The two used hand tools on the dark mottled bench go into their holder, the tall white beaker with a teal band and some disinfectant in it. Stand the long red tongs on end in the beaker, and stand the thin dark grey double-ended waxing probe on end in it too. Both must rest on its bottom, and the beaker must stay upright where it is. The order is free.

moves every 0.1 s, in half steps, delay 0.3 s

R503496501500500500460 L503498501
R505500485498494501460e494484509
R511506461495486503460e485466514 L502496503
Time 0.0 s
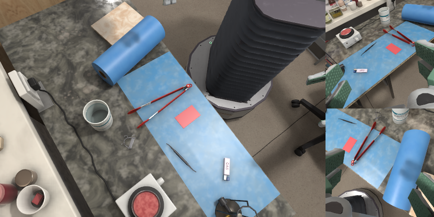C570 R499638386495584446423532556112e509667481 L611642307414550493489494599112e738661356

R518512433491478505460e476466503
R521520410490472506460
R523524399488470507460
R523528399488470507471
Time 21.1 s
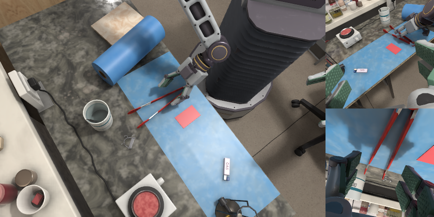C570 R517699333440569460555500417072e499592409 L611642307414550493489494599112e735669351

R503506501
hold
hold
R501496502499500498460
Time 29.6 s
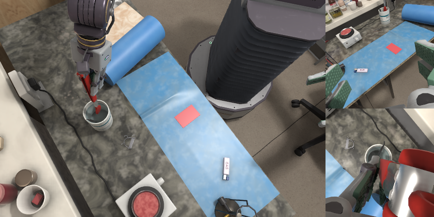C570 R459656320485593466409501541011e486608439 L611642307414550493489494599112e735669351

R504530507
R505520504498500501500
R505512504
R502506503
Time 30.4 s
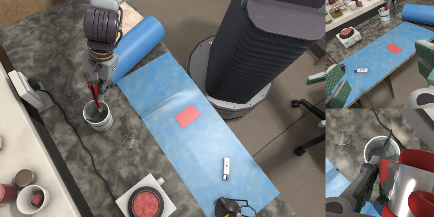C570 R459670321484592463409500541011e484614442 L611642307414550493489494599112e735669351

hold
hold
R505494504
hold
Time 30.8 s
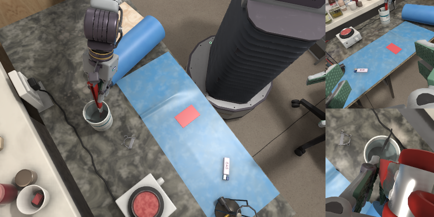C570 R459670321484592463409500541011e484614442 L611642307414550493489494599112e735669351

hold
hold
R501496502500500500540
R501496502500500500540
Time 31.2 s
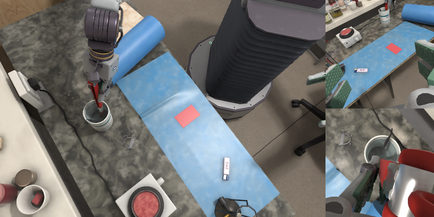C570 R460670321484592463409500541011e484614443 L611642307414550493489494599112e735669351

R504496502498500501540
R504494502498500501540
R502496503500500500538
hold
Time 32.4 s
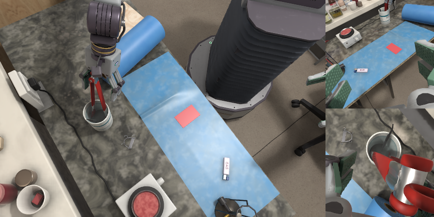C570 R462666327483591463409500541084e483622449 L611642307414550493489494599112e735669351

R535454573e510570529
R527462561e509540523
R519474540e505518516
R510486520
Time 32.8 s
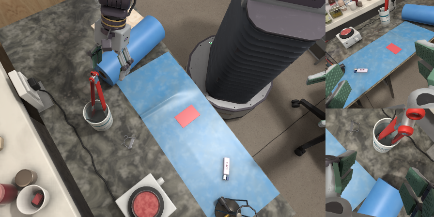C570 R469658342484591462409500541084e485643457 L611642307414550493489494599112e736669351

R504494507
hold
R504496502500500500500
hold
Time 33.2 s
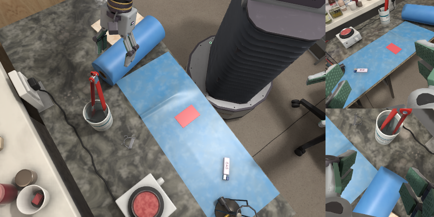C570 R471655348484591463409500541084e486647459 L611642307414550493489494599112e735669351

hold
hold
R501496502
hold
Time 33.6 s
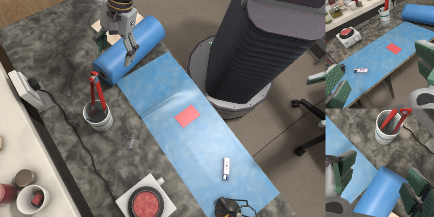C570 R471655348484591463409500541084e486647459 L611642307414550493489494599112e735669351

hold
hold
hold
hold
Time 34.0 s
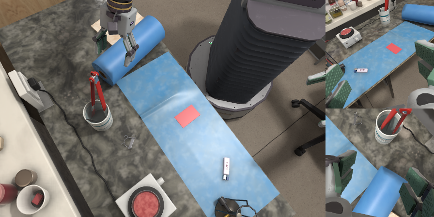C570 R471655348484592463409500541084e486647459 L611642307414550493489494599112e735669351

hold
hold
hold
hold
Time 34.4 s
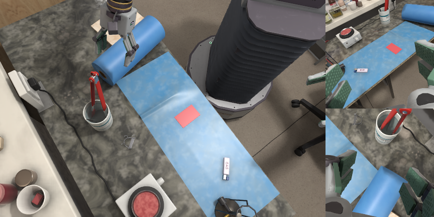C570 R471655348484592463409500541084e486647459 L611642307414550493489494599112e735669351

hold
hold
hold
hold
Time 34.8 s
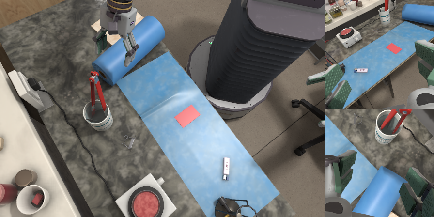C570 R471655348484592463409500541084e486647459 L611642307414550493489494599112e735669351

done
